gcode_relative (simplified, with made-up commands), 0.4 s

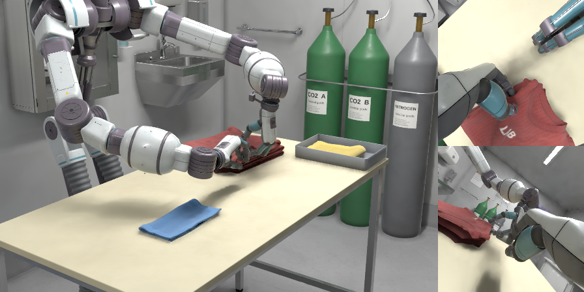R 749 -42 90, 0 74 -68, 0 68 74, 7, tips 21 44 153, 30 72 155, 6 72 155. L 676 114 93, -77 1 -64, -64 1 77, 24, tips 22 -36 153, 30 -81 154, 6 -80 155. Base. Camera 1875 -1728 764, -56 78 -29, 81 58 0

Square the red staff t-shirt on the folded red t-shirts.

T1 G91 G1 X0.0 Y0.0 Z0.0 A0.0 B0.0 C0.0 S7.1
T2 G91 G1 X14.1 Y0.2 Z0.1 A0.0 B0.0 C0.0 S24.9
